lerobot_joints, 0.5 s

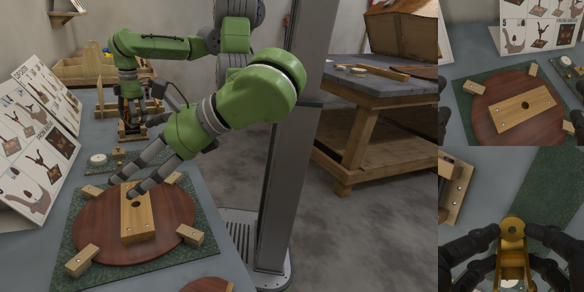R joints -39 -2 47 50 39 -116 -66, 429 88 127, 0 1 -100, -81 59 0, 22, tips 18 -17 146, 18 21 146, -18 21 146, -18 -19 146. L joints 103 -22 43 85 130 -161 88, 209 493 252, 80 -13 -58, -1 -98 21, 126, tips 18 74 147, 18 -74 147, -18 -74 147, -18 74 147. Torso joints 800. Base. Camera 27 859 484, 11 -87 -48, -99 -15 4
{"right_j1.pos": -39.1, "right_j2.pos": -1.9, "right_j3.pos": 47.5, "right_j4.pos": 49.7, "right_j5.pos": 39.1, "right_j6.pos": -116.2, "right_j7.pos": -66.3, "right_grip.pos": 17, "right_thumb_x.pos": 18.3, "right_thumb_y.pos": -17.2, "right_thumb_z.pos": 146.4, "right_index_x.pos": 18.4, "right_index_y.pos": 20.8, "right_index_z.pos": 146.2, "right_middle_x.pos": -18.4, "right_middle_y.pos": 21.2, "right_middle_z.pos": 146.3, "right_ring_x.pos": -18.4, "right_ring_y.pos": -19.0, "right_ring_z.pos": 146.5, "left_j1.pos": 102.7, "left_j2.pos": -21.5, "left_j3.pos": 43.0, "left_j4.pos": 85.1, "left_j5.pos": 129.6, "left_j6.pos": -161.0, "left_j7.pos": 88.2, "left_grip.pos": 100, "left_thumb_x.pos": 18.4, "left_thumb_y.pos": 74.0, "left_thumb_z.pos": 146.6, "left_index_x.pos": 18.4, "left_index_y.pos": -74.1, "left_index_z.pos": 146.5, "left_middle_x.pos": -18.4, "left_middle_y.pos": -74.1, "left_middle_z.pos": 146.5, "left_ring_x.pos": -18.4, "left_ring_y.pos": 74.1, "left_ring_z.pos": 146.5, "t1.pos": 800.0, "forward.pos": 0.0, "left.pos": 0.0, "turn_left.pos": 0.0}

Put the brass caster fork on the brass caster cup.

{"right_j1.pos": -32.5, "right_j2.pos": -6.9, "right_j3.pos": 60.9, "right_j4.pos": 45.6, "right_j5.pos": 43.6, "right_j6.pos": -123.9, "right_j7.pos": -24.9, "right_grip.pos": 6, "right_thumb_x.pos": 18.4, "right_thumb_y.pos": -1.2, "right_thumb_z.pos": 140.2, "right_index_x.pos": 18.4, "right_index_y.pos": -2.1, "right_index_z.pos": 137.2, "right_middle_x.pos": -18.4, "right_middle_y.pos": -2.4, "right_middle_z.pos": 137.4, "right_ring_x.pos": -18.4, "right_ring_y.pos": 4.7, "right_ring_z.pos": 136.6, "left_j1.pos": 102.7, "left_j2.pos": -21.5, "left_j3.pos": 42.9, "left_j4.pos": 85.2, "left_j5.pos": 129.5, "left_j6.pos": -161.0, "left_j7.pos": 88.1, "left_grip.pos": 100, "left_thumb_x.pos": 18.4, "left_thumb_y.pos": 74.0, "left_thumb_z.pos": 146.6, "left_index_x.pos": 18.4, "left_index_y.pos": -74.1, "left_index_z.pos": 146.5, "left_middle_x.pos": -18.4, "left_middle_y.pos": -74.1, "left_middle_z.pos": 146.5, "left_ring_x.pos": -18.4, "left_ring_y.pos": 74.1, "left_ring_z.pos": 146.5, "t1.pos": 800.1, "forward.pos": 0.2, "left.pos": 0.0, "turn_left.pos": 0.0}
